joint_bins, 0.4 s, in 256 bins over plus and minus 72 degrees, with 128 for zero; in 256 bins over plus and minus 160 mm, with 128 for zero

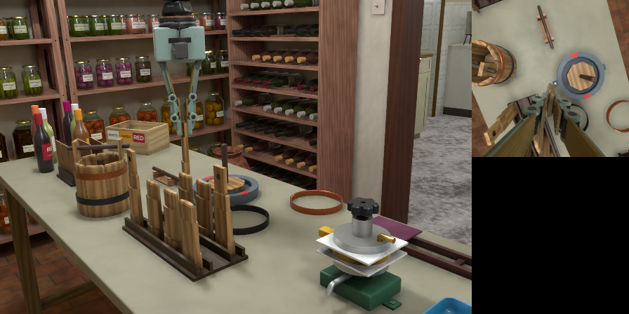R joints -19 54 66 1 60 61, 957 322 999, 0 1 -100, -67 -74 -1, 11. Torso joints 153. Base. Camera 172 1146 1243, 58 -76 -28, -80 -59 -4

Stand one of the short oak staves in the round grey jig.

136 131 127 128 126 148 1 128 128 128 128
